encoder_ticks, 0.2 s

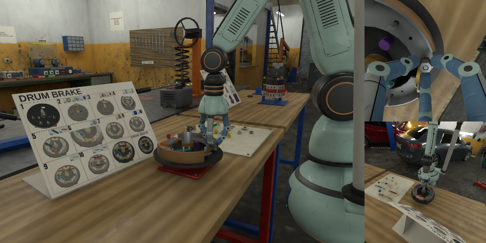R joints -12 5 135 -3 33 -149, 307 65 88, 0 0 -100, -96 29 -1, 20, tips 0 -18 147, 16 9 147, -16 9 147. Torso joints 289. Base. Camera -9 787 355, 49 -83 -25, -86 -51 -1
1912,2101,3585,2012,2426,355,20,0,-18,147,16,9,147,-16,9,147,289,0,0,2048

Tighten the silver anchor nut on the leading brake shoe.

1912,2101,3585,2013,2426,343,20,0,-18,147,16,9,147,-15,9,147,289,0,0,2048
